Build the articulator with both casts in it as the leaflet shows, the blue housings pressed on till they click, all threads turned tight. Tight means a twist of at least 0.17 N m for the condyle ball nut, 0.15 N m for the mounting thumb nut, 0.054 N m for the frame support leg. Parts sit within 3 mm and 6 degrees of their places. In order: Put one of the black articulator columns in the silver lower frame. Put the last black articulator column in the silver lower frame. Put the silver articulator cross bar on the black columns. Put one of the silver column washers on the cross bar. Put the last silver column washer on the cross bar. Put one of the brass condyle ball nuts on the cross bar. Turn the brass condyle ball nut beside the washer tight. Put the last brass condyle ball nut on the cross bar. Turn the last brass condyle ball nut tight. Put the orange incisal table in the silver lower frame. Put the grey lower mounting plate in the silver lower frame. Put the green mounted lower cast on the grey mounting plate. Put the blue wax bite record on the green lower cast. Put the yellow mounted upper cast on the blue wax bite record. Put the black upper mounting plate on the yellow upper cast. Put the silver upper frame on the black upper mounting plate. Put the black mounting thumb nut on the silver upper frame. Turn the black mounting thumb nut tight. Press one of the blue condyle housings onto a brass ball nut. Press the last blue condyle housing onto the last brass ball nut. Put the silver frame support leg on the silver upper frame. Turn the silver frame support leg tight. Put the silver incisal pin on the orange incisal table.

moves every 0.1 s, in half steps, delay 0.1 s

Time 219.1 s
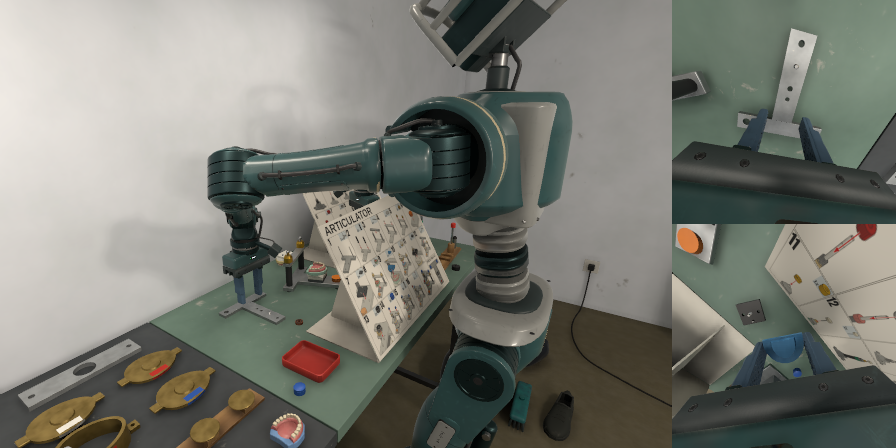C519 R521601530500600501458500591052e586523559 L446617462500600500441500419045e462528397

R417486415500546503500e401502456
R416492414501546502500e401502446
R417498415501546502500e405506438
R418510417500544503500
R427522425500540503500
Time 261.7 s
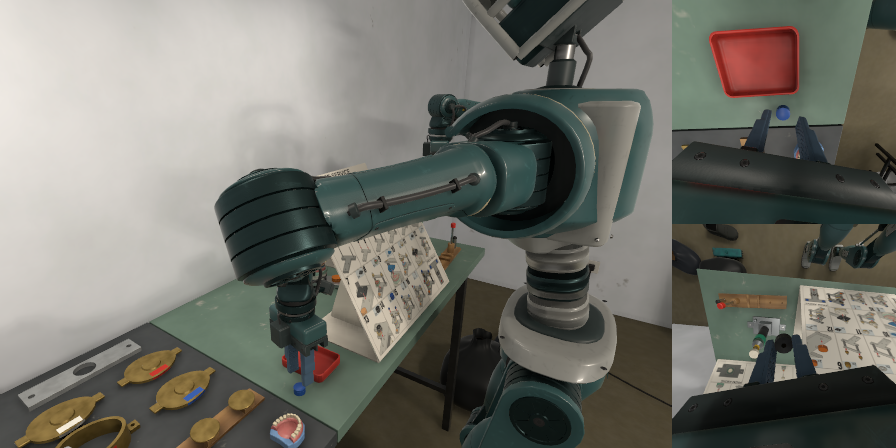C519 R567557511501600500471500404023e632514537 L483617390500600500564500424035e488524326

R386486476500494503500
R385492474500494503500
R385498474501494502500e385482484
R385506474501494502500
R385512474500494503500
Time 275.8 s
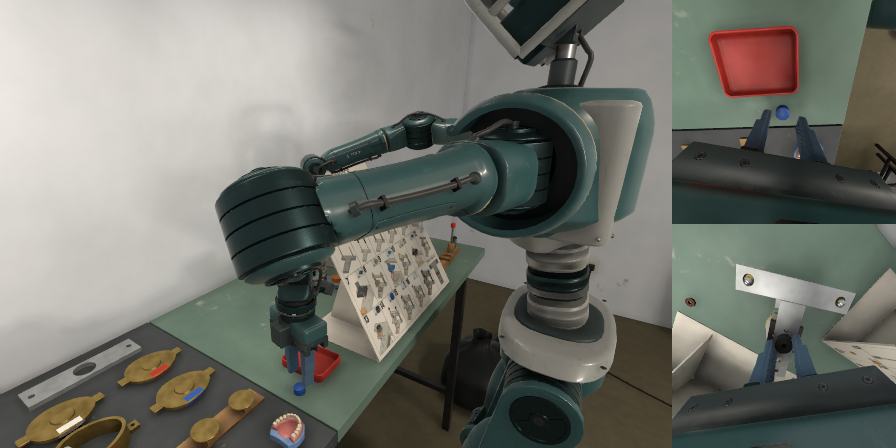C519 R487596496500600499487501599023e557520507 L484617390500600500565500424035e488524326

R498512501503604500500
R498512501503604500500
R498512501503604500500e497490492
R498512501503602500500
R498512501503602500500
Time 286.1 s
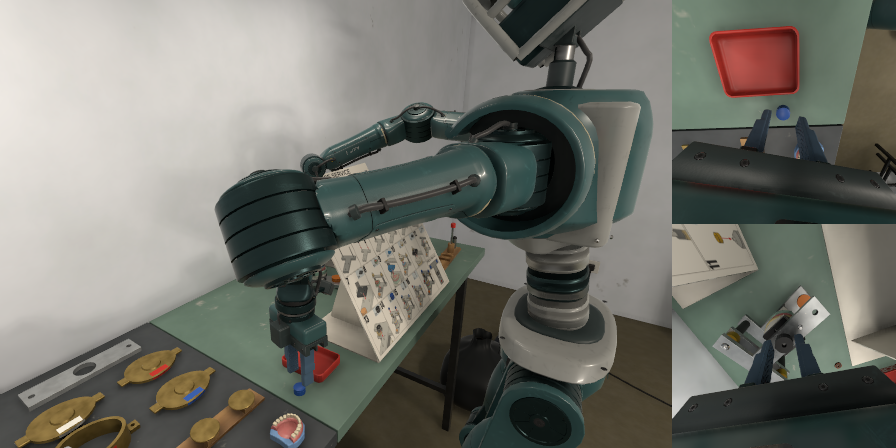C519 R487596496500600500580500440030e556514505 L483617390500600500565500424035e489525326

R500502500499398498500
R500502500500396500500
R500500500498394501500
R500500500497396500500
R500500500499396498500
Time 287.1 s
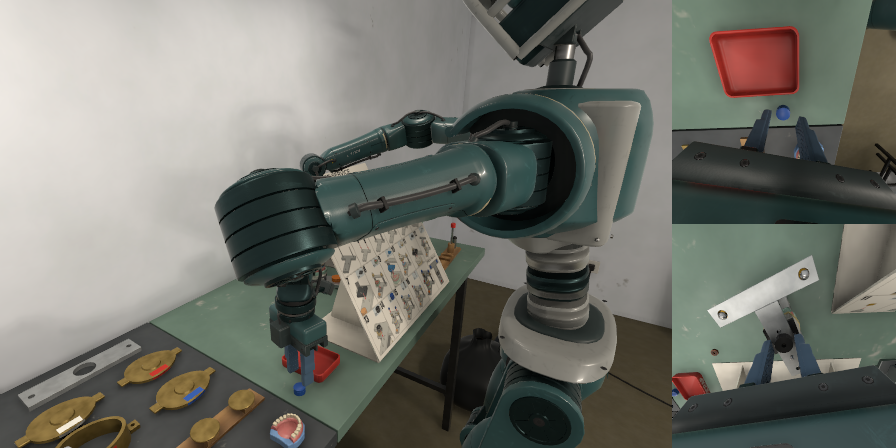C519 R487596496500600500532500595030e557518507 L483617390500600500564500424035e488524326

R500502500500396500500
R499500498500396500500
R500500500499394498500
R498500501499396498500
R500500500497396500500
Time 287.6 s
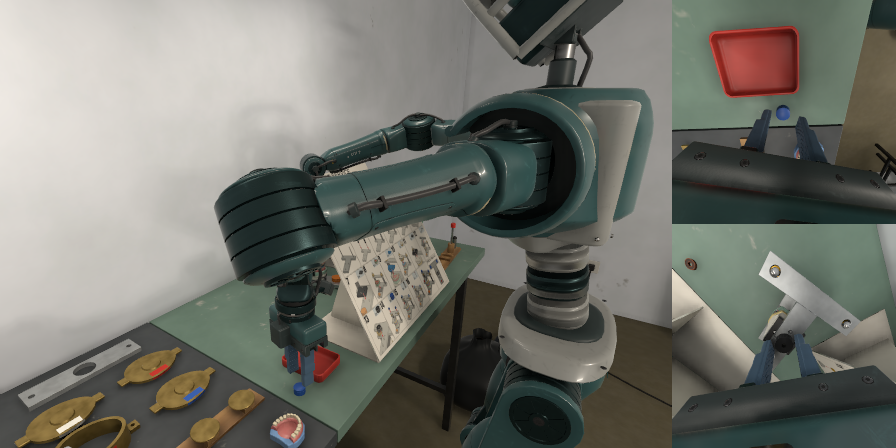C519 R487596496500600500429500571030e557521508 L483617390500600500564500424035e488524326

R500500500497396500500
R500500500499396498500
R500502500500396500500
R500500500500394500500
R500500500499396498500
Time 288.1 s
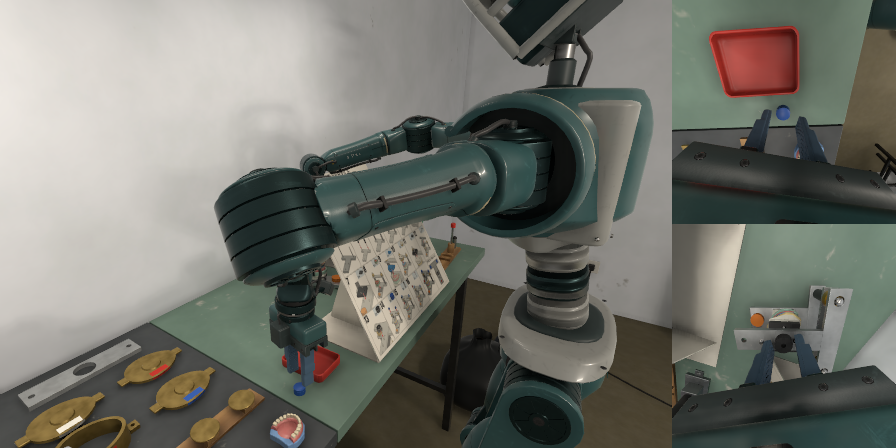C519 R487596496500600500401500488030e558522508 L483617390500600500564500424035e488524326

R500500500499396498500
R500500500497396500500e497498500
R500500500497396500500
R500500500500400500500
R500502500500424500500
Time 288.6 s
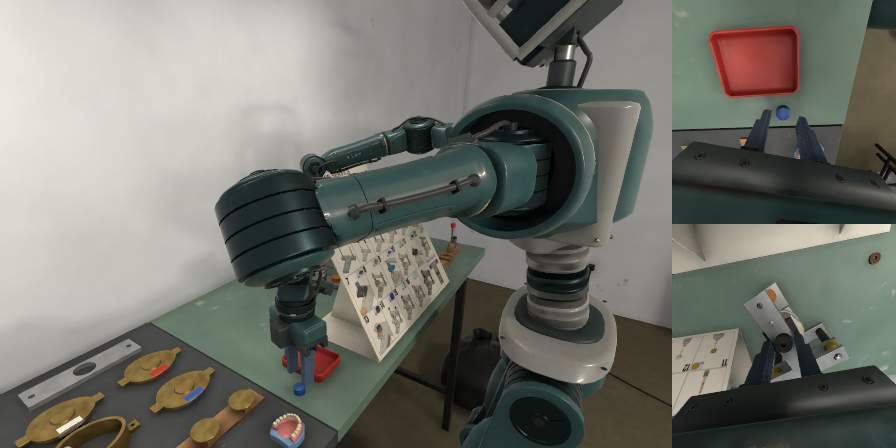C519 R487596496500600500456500410030e558523508 L483617390500600500565500424035e488525326

R500504500500454500500
R500504500500478500500
R500502500
hold
R500500500500500500470
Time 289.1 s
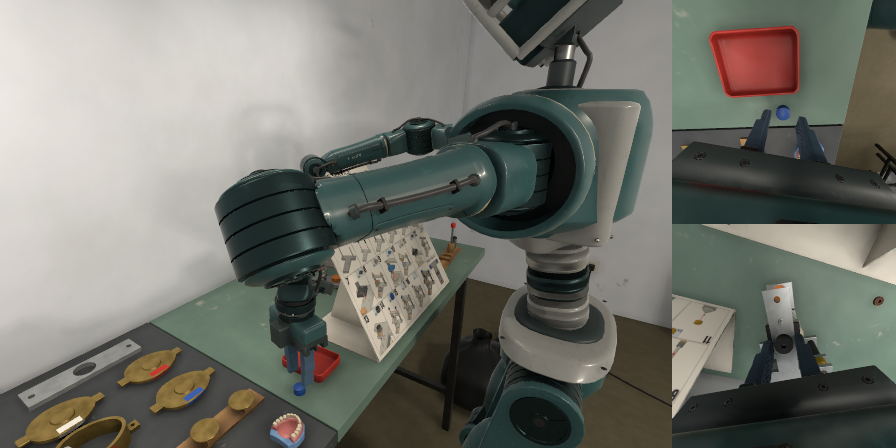C519 R487597496500600500486500401030e558524508 L483617390500600500565500424035e488524326

hold
hold
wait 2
R500506500
R500510500500508500500
R500512500500544500500
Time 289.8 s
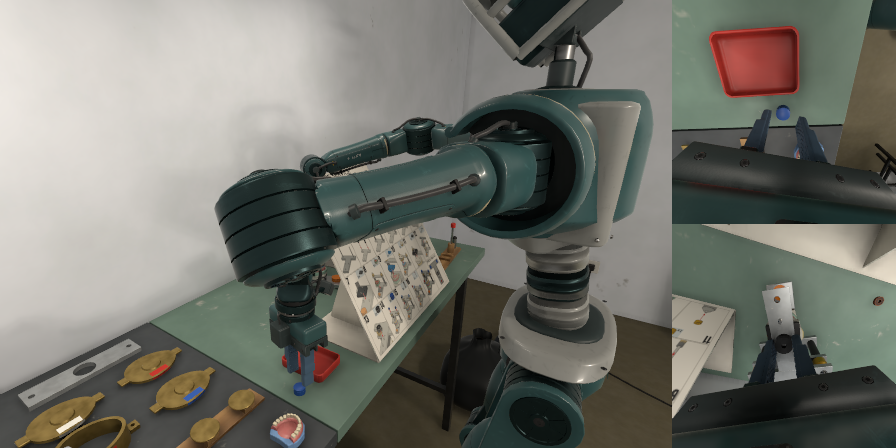C519 R487597496500600500486500401023e558524508 L483617390500600500564500424035e488524326

R500512500500582500500
R500512500500600500500
R500512500500604500500
R500512500502602499500
R500512500503602500500
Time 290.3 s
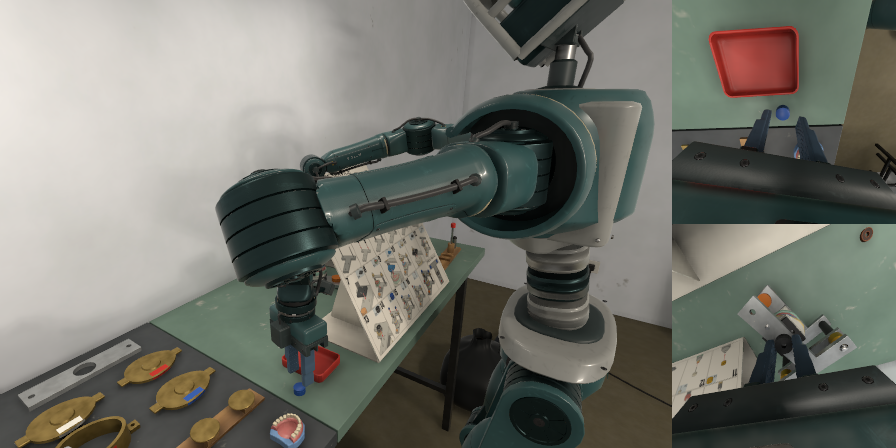C519 R487597496500600500424500435023e558523508 L483617390500600500564500424035e488524326

R500512500501604502500
R500512500501604502500e499492498
R500512500500604500500e498494497
R500512500500602500500
R500512500503602500500
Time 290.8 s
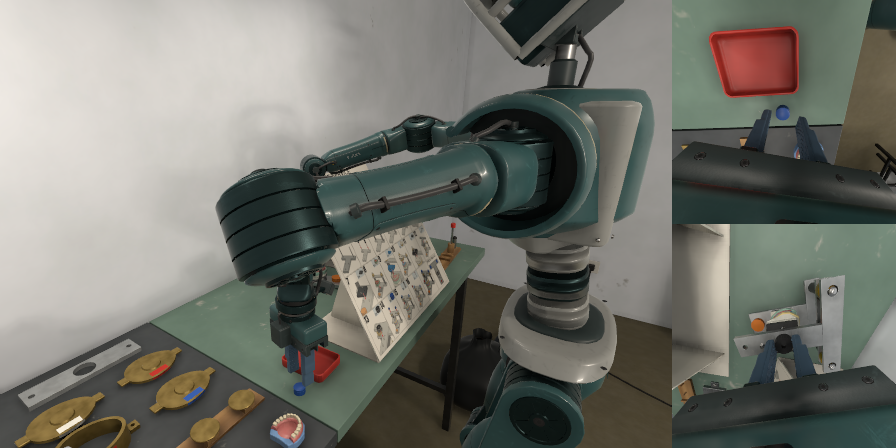C519 R487597496500600500407500536023e558522508 L483617390500600500565500424035e488524326

R500512500503604500500
R500512500501604502500
R500512500501604502500
R498512501502604499500
R498512501502604499500
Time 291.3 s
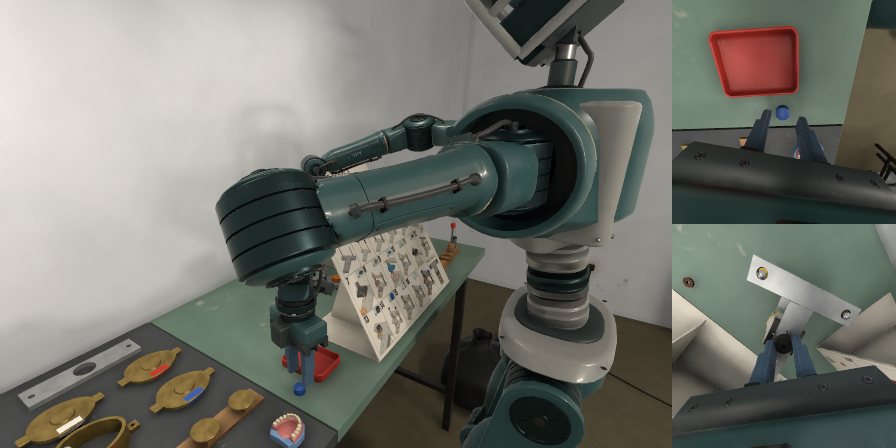C519 R487597496500600499478500598023e557521507 L484617390500600500564500424035e488524326

R498512501503604500500
R498512501503602500500
R498512501503602500500e496494495
R498512501503604500500e495492494 Le498496501
R498512501503604500500e494494492
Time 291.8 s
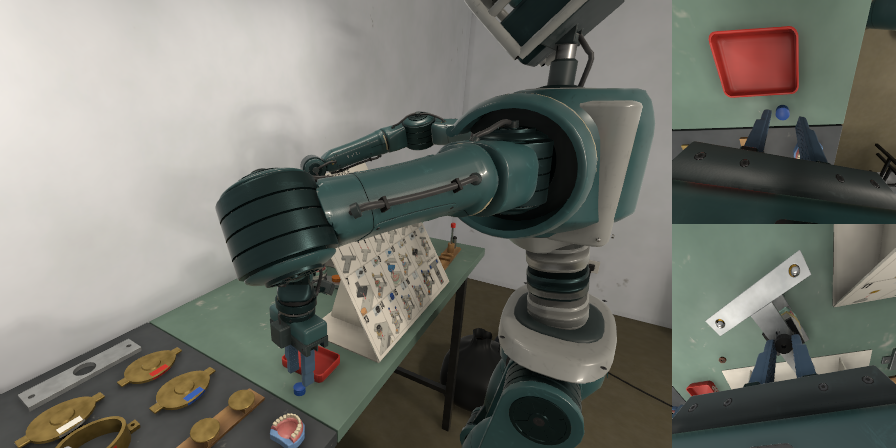C519 R487597496500600499561501579023e557519507 L484617390500600500564500424035e488524326

R498512501502604499500
R500512503502602499500
R501512502503604500500
R501512502503604500500
R501512502502604499500
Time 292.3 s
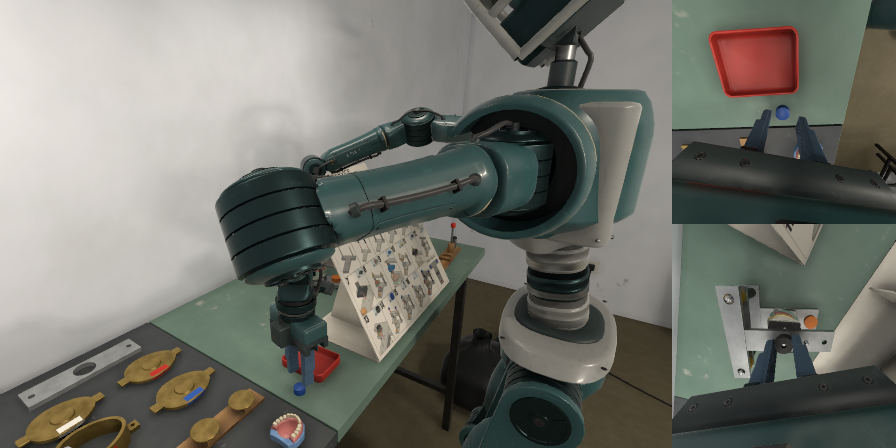C519 R487597496500600500599500483023e556516506 L483617390500600500565500424035e488524326

R500512503500604500500
R501512502500596500500
R501512502502560499500
R500512500502522499500
hold
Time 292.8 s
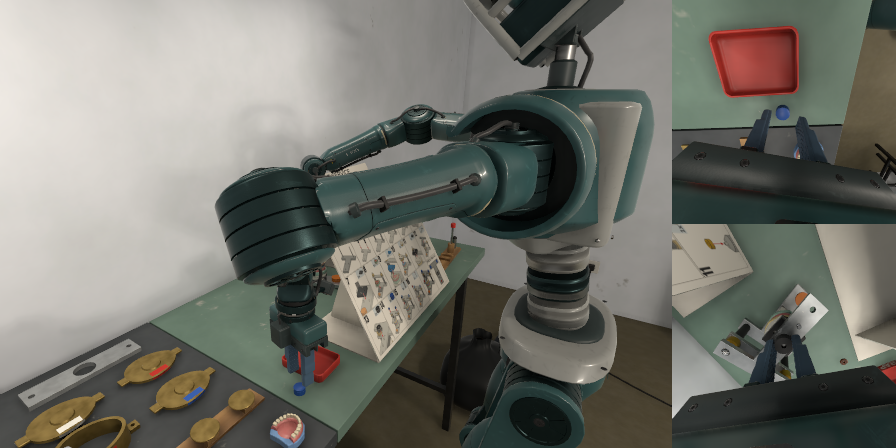C519 R487597496500600500562500421023e556515505 L483617390500600500565500424035e488524326

hold
R501506502
R501500502500500500510
R501500502500500500507
hold
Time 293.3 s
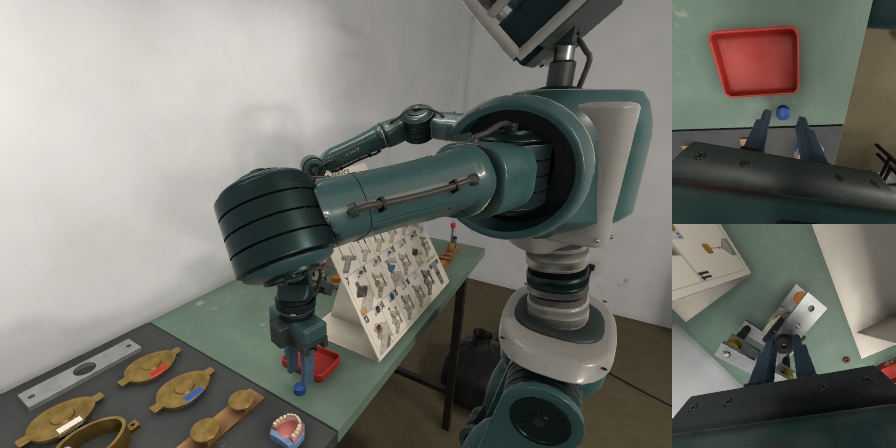C519 R487597496500600500560500420027e556515505 L483617390500600500564500424035e488524326

hold
hold
hold
R500498500500484500500
R500496500500464500500
R500496500500436500500
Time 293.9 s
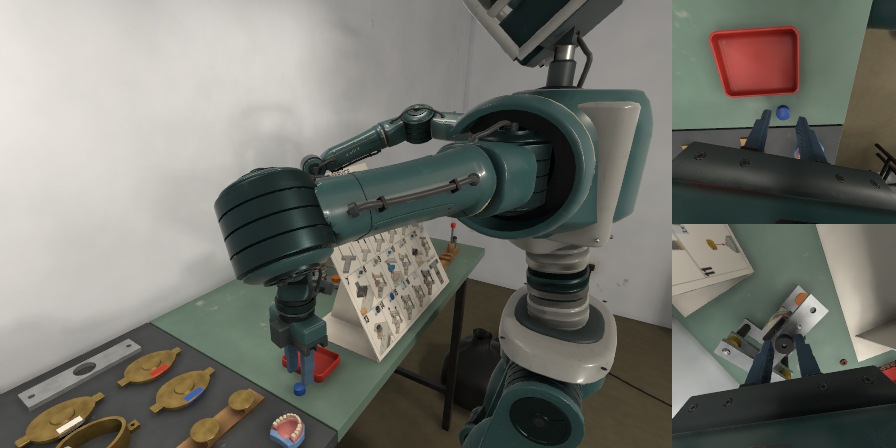C519 R487596496500600500567500426030e556515505 L483617390500600500565500424035e488524326

R500498500499408498500
R500500500499398498500
R500502500499396498500
R500502500500394500500
R500500500498394501500
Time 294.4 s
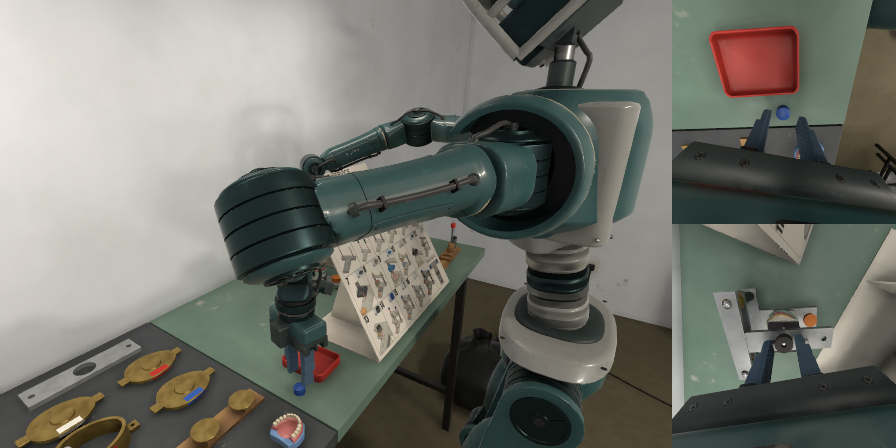C519 R487596496500600500600500505030e556517506 L483617390500600500565500424035e488524326

R500500500497396500500
R500500500499396498500
R500500500500396500500e500498500
R500500500500396500500
R499500498499394498500
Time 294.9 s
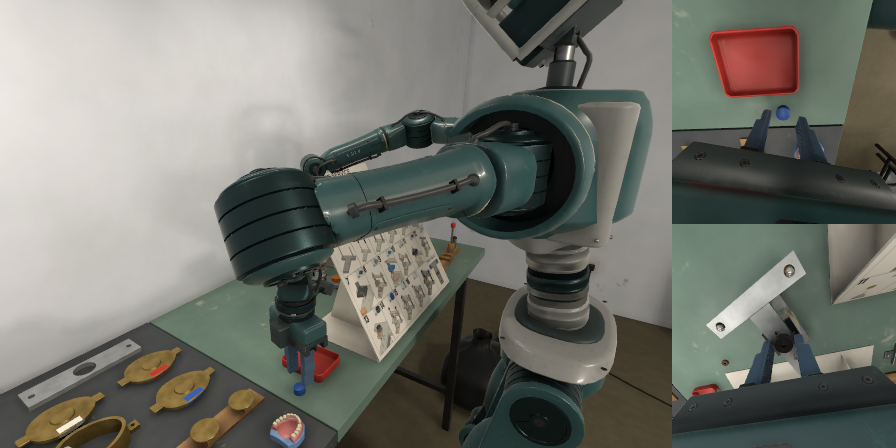C519 R487596496500600500540500591030e557518507 L483617390500600500564500424035e488524326

R500500500497394500500
R500500500497396500500
R500500500499396498500
R500502500500394500500
R500500500498394501500
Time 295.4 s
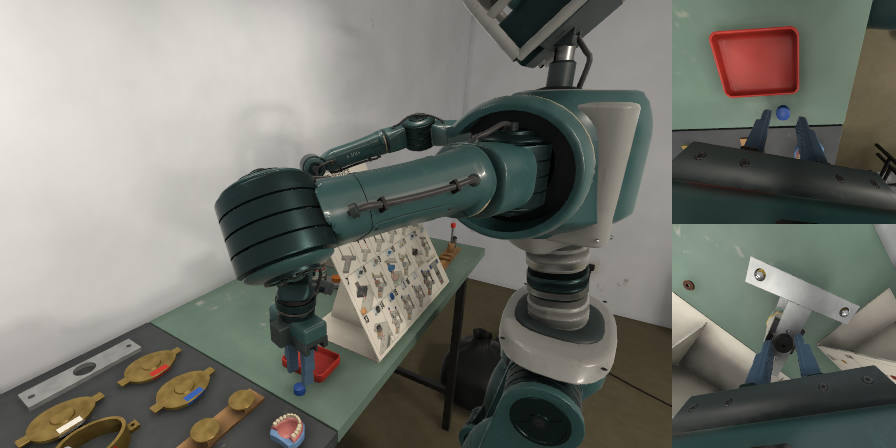C519 R487596496500600500453500588030e557520507 L483617390500600500564500424035e488524326

R500500500499396498500
R498500501499396498500
R500500500499394498500
R500500500499396498500
R500500500497396500500
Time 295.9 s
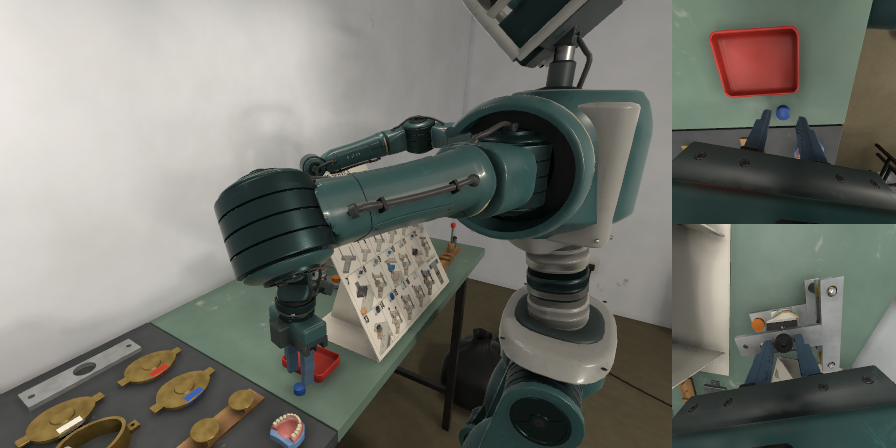C519 R487596496500600500400500507030e558522508 L483617390500600500565500424035e488524326

R500500500497400500500e504498502
R500504500500424500500 Le502504499
R500506500500452500500
R500504500500476500500
hold
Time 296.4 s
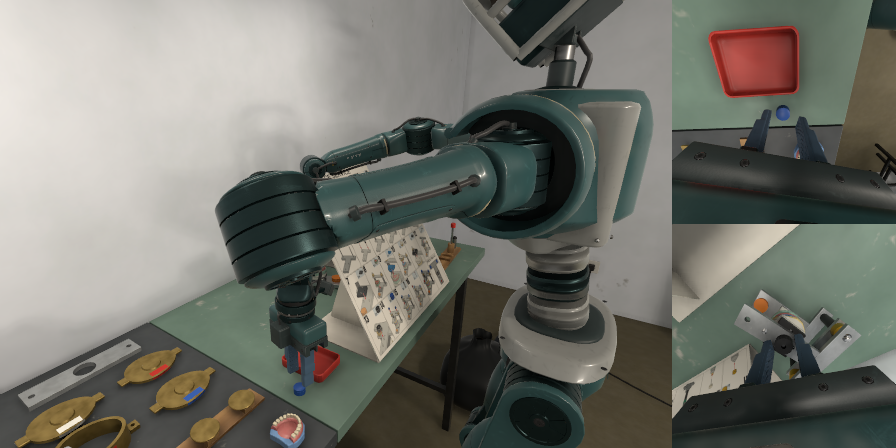C519 R487597496500600500420500441030e558523508 L483617390500600500564500424035e489525326

hold
R500500500500502500470
hold
hold
hold
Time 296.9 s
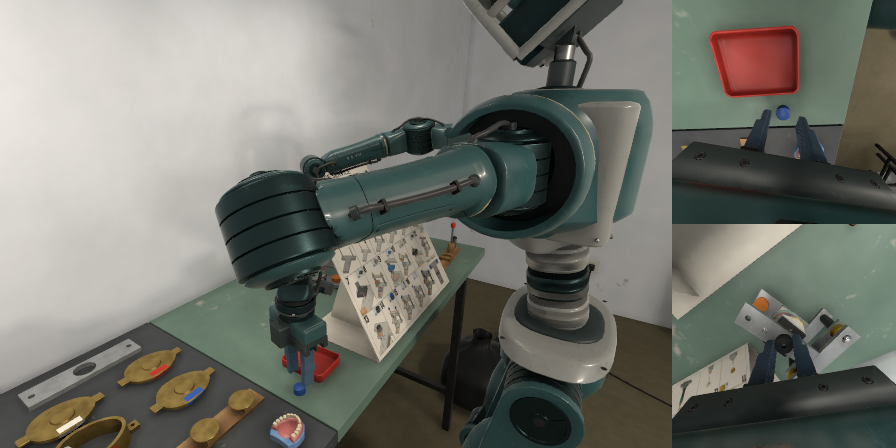C519 R487597496500600500420500440023e558523508 L483617390500600500565500424035e489525326

hold
R500506500
R500510500500508500500
R500512500500546500500
R500512500500586500500
R500512500502604499500
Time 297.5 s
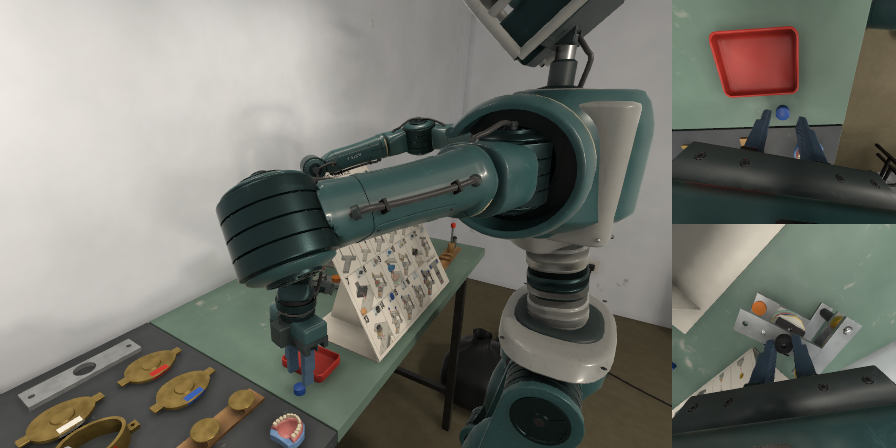C519 R487597496500600500408500461023e558523508 L484617390500600500564500424035e489525326

R500512500503608500500
R500512500501610502500
R500512500501610502500e499492498
R500512500501610502500
R500512500502610499500
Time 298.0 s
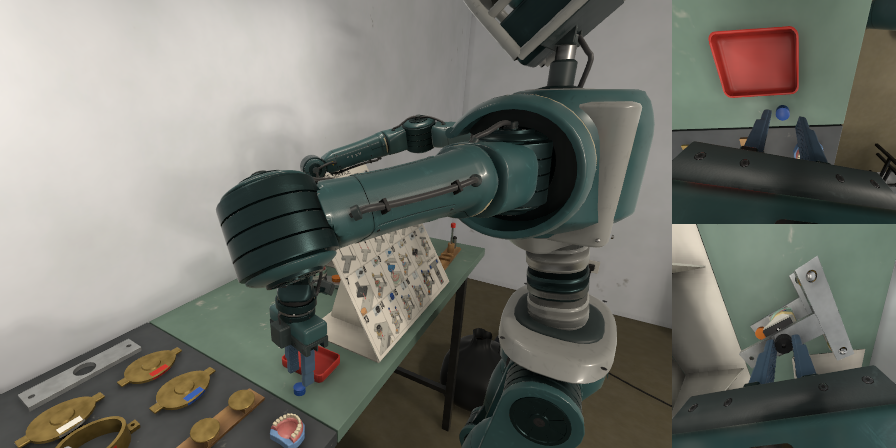C519 R487597496500600500426500567023e558521508 L484617390500600500564500424035e489525326

R500512500502610499500
R500512500503610500500
R498512501503608500500
R498512501501608502500
R498512501503610500500
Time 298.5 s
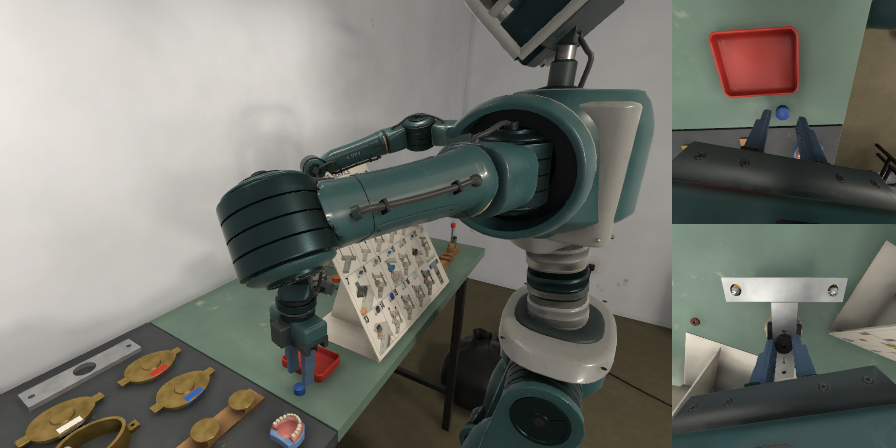C519 R487597496500600499519501598023e557520507 L484617390500600500564500424035e489525326

R498512501503610500500
R498512501503610500500
R498512501502610499500
R498512501502610499500
R500512503502612499500e497492492
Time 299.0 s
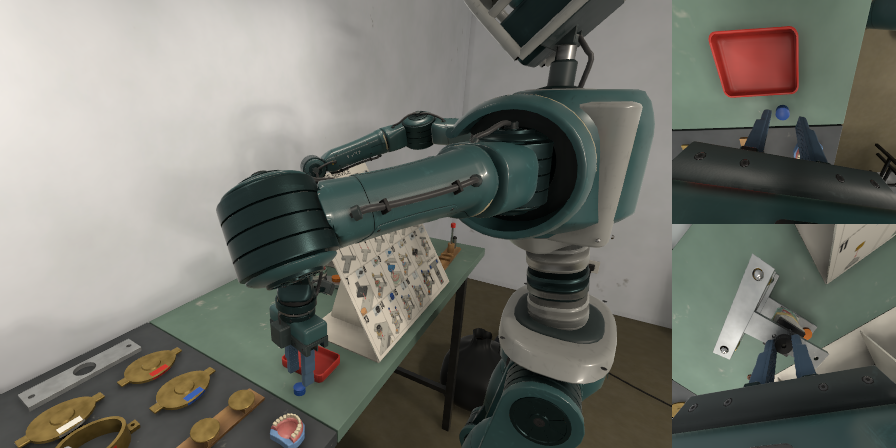C519 R487597496500600499594500534023e557519507 L484617390500600500565500424035e489525326

R500512503503612500500
R500512503503612500500
R497510500500614500500
R497510500502608499500
R497508500503580500500
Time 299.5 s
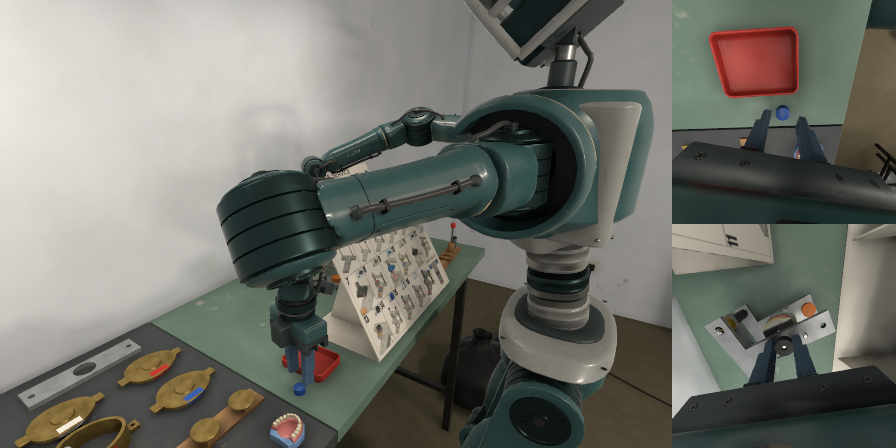C519 R487597496500600499584500445023e556517506 L484617390500600500564500424035e489525326

R498508501501554502500
R498506501500528500500
hold
R498506501500508500500
hold
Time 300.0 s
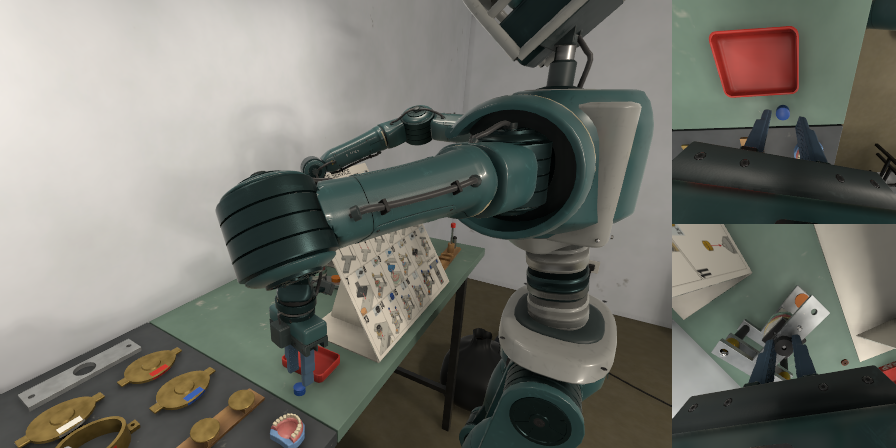C519 R487598496500600500562500421023e556516505 L483617390500600500565500424035e489525326

hold
R498504501
R498502501500504500510
R500502503500504500509
hold
R500500500
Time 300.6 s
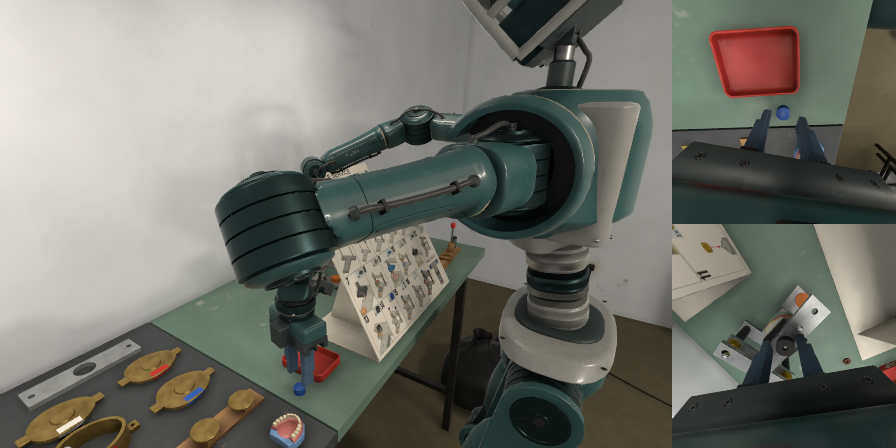C519 R487598496500600500560500420032e556516505 L483617390500600500564500424035e489525326

hold
hold
R501478502500498500500 L496512498
R509454508500490500503 L495524497501502502500
R532440528498470501500 L498528497
R557438546497450500500 L500524500
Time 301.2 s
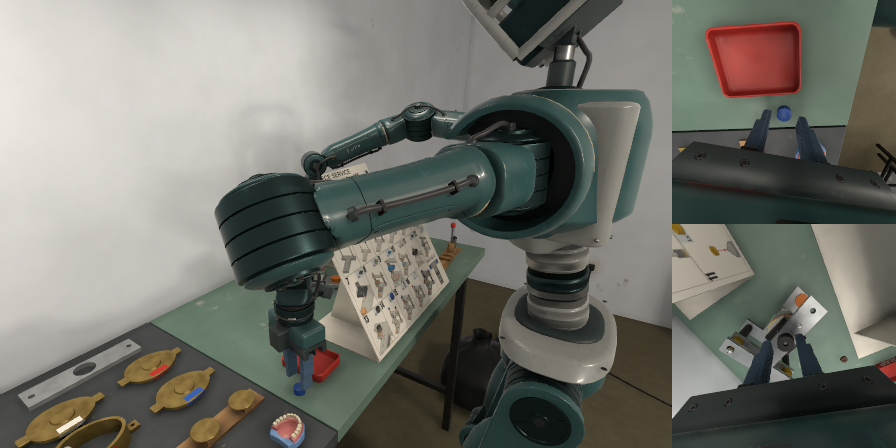C519 R488591497500600500565500424035e560510510 L483621390500600500564500423035e488526327

R571444561496434501500 L501520502
R580456569496424501500 L500516500
R586466570494422499500 L500510500
R587474571494420499500 L500504500500500500465
R590482574494418499500e590498549 L500500500
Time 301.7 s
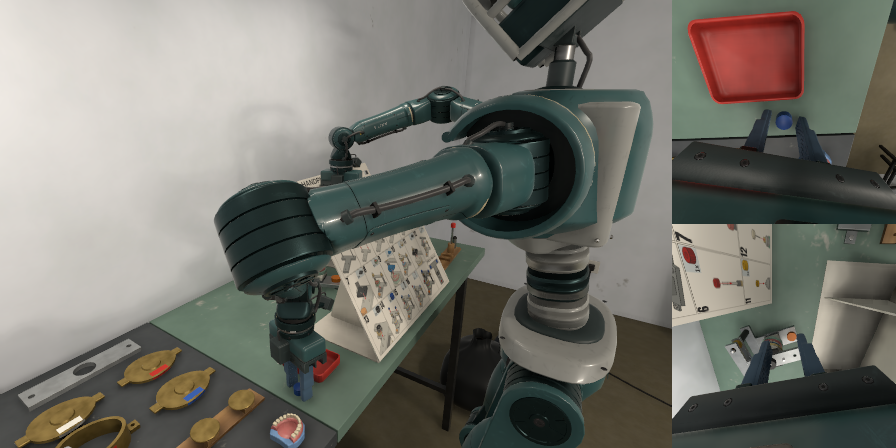C519 R507579513499600497596500474035e579503525 L483625390500600500564500423035e487527328

R590490571493418498500e584500538
R591498573495416497500
R590508574495416497500
R589520573495418497500
R586534570496422495500
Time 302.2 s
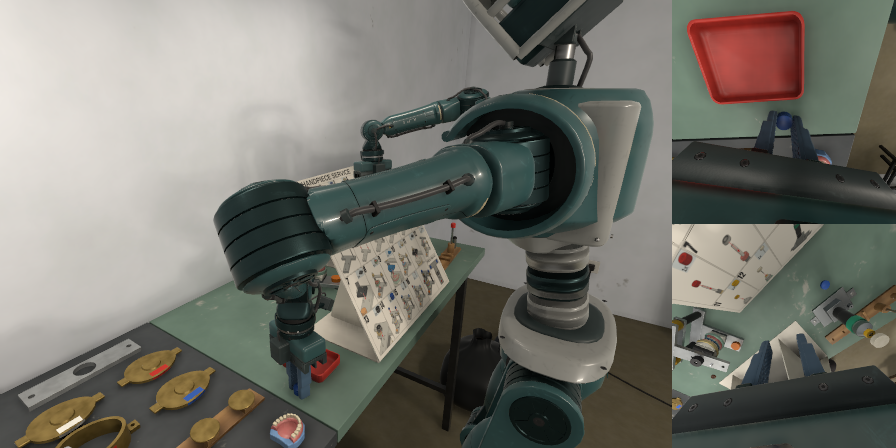C519 R533577533504600493586500551035e603505535 L483625390500600500564500423021e487527328

R580552565496428495500
R569570558496436495500
R551588544498452497500
R531602526499470498500e497532502
R514610512500486500500
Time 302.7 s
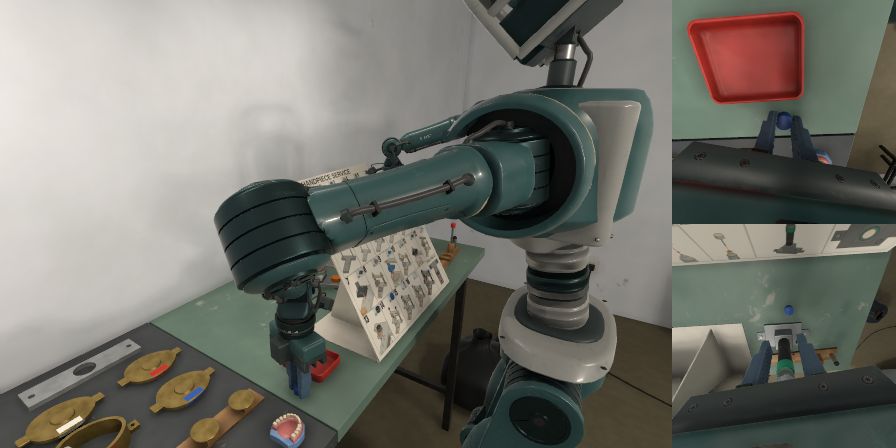C519 R553593549511599495540500592035e616514538 L483625390500600500564500423021e487527328

R502604503
R500580500
R497554500
R497528500
hold
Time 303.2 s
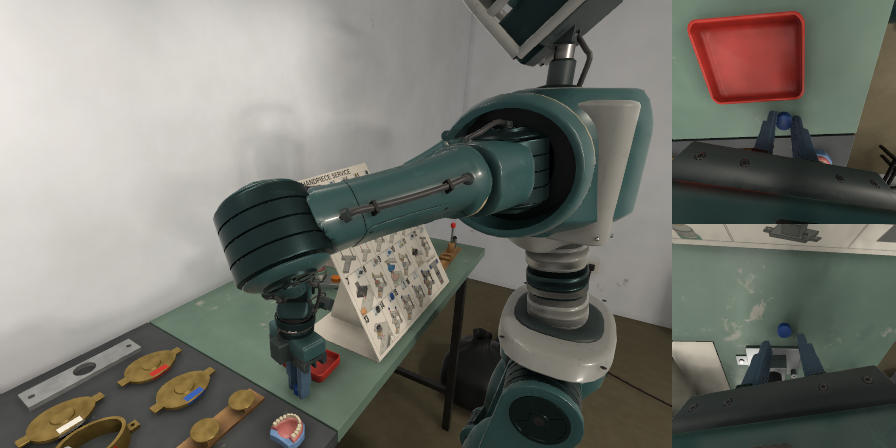C519 R555619550512599495534500594035e610524538 L483625390500600500564500423021e487527328

hold
hold
R500500500500498500500
hold
L498500501
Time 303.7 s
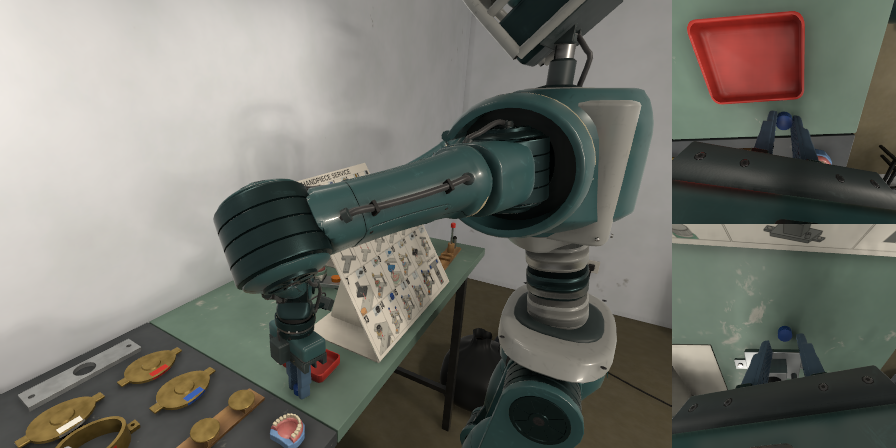C519 R555619550511599496534500594035e610524538 L483625390500600500564500423021e487527328

hold
hold
hold
L500480500
L500458500
L500446500
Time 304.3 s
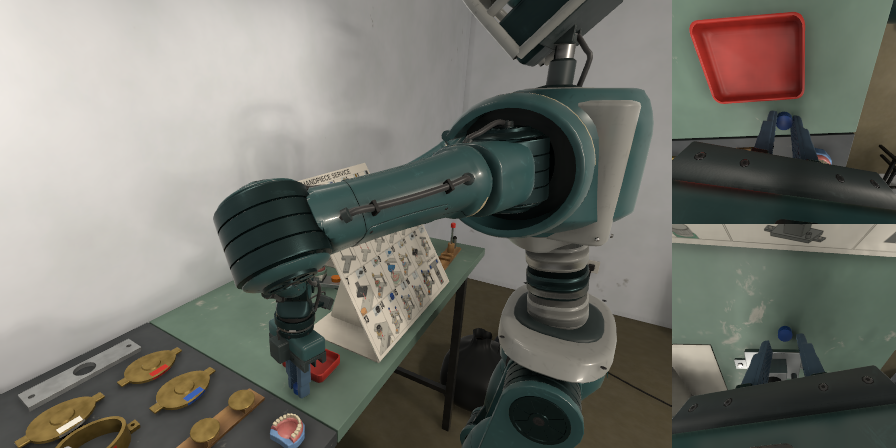C519 R555619550512599496534500594035e610524538 L482623390500600500564500423021e488527328

L500436503
L499418506
L497400512
L495398535499504498500
L491404559499508498500e474466541
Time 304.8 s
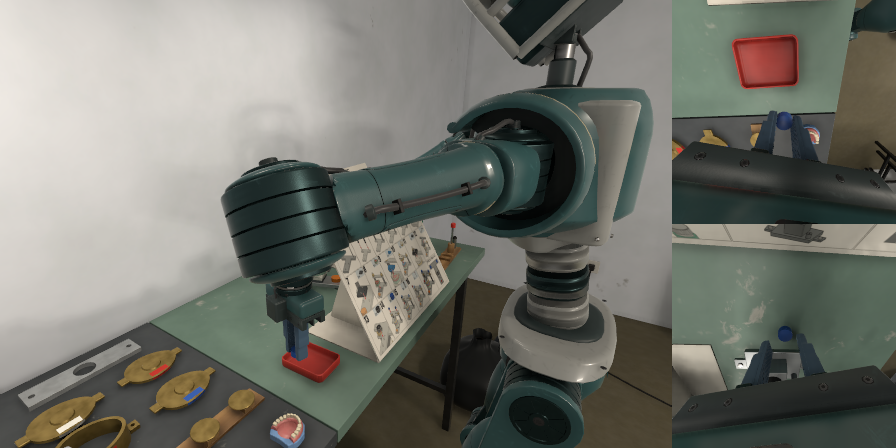C519 R555619550511599496534500594035e610524538 L482602391499600501564501423021e491521321

L485418581500510500500
L482434593500510500500
L483448603500512500500
L482458609500512500500
L480470613500512500500e472478612
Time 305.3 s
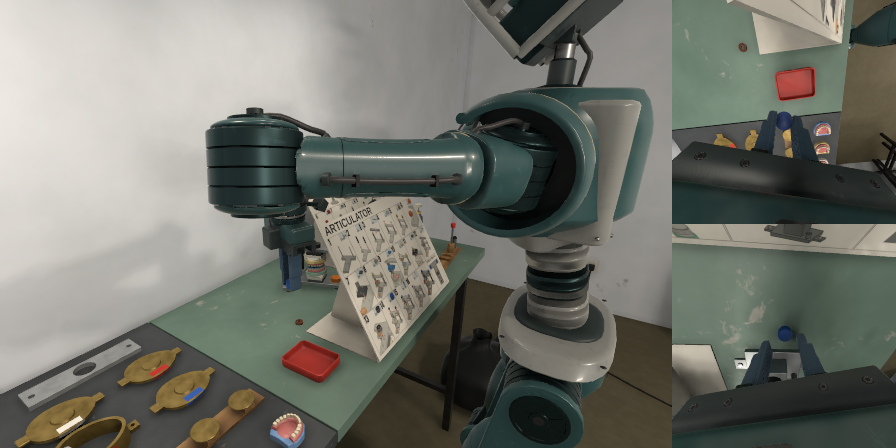C519 R555619550512599496534500594035e610524538 L478580417500600500555500417021e480512346

L481480615501514502500e482480612
L481486615501514502500
L480490616501514502500
L480500616503514500500
L480508616503514500500
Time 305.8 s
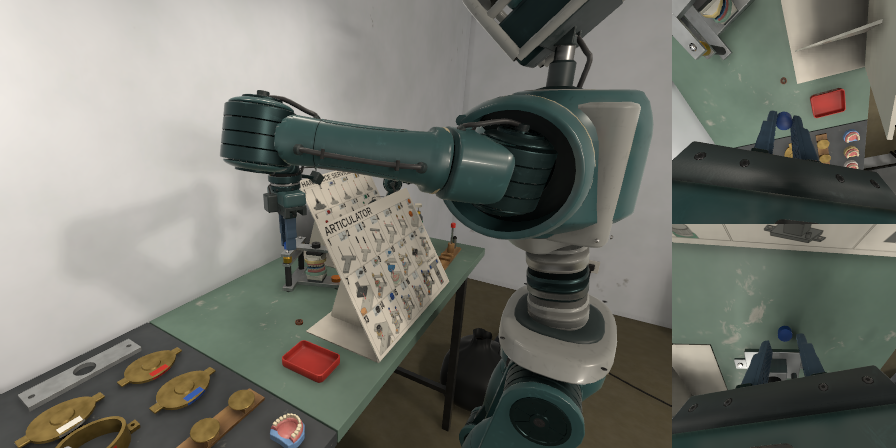C519 R555619550512599496534500594035e610524538 L474575446500600499545499411021e478509372

L480514616501514502500
L480522613501512502500
L481534602501512502500
L483542588501512502500
L486544560
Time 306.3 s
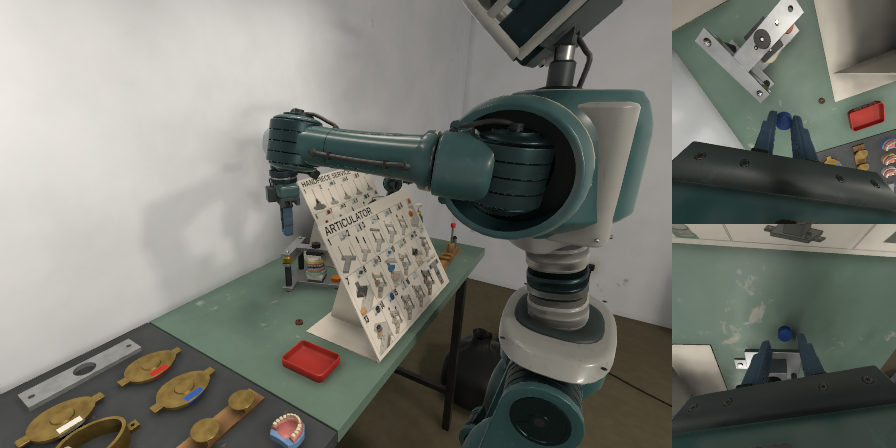C519 R555619550511599496534500594035e610524538 L470580477501600499533499406021e487516405

L492542529
L495532509500502503500
L496518501
L497508500
hold
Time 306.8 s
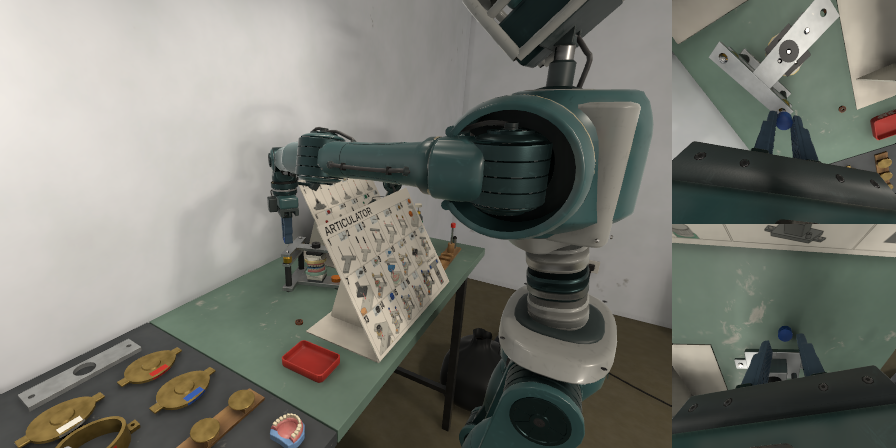C519 R555619550511599496534500594035e610524538 L468588486500600499530499405021e495524417

hold
L496512501
L493524501
L496524501
L498518501
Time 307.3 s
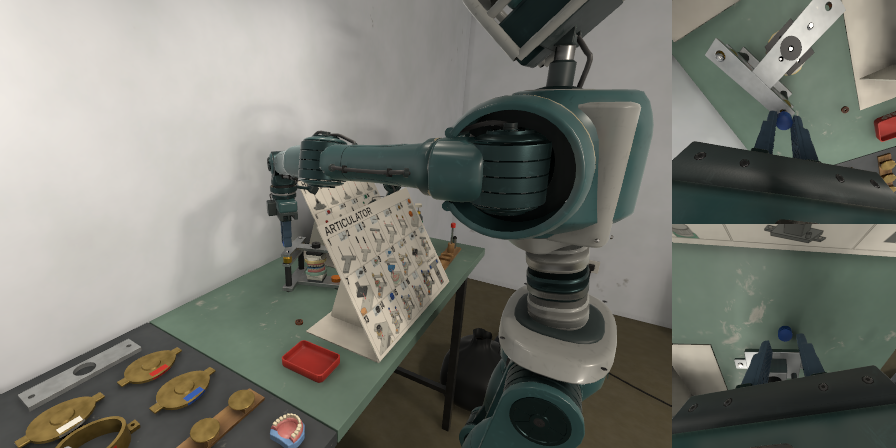C519 R555619550511599496534500594035e610524538 L467592486500600499530499405021e496526418

L500518500
L500520500
L500512500
hold
hold
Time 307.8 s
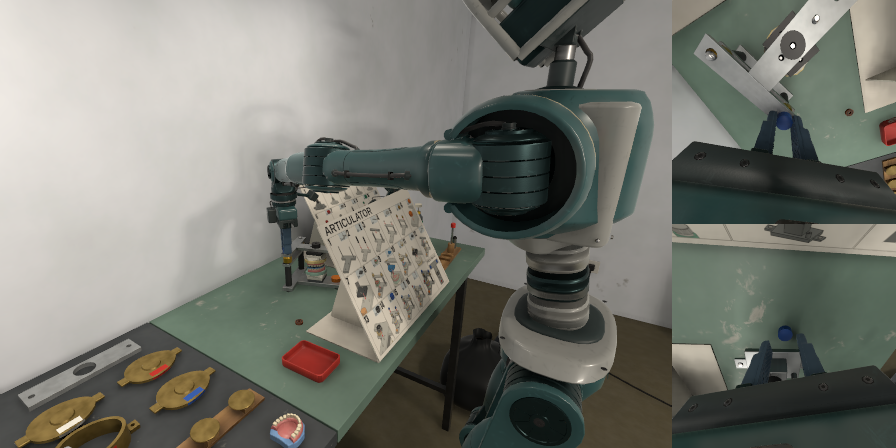C519 R555619550511599496534500594035e610524538 L467596486500600499530499405021e497528419

L500512500
L500518500
L500524500
L500528500
R498502501
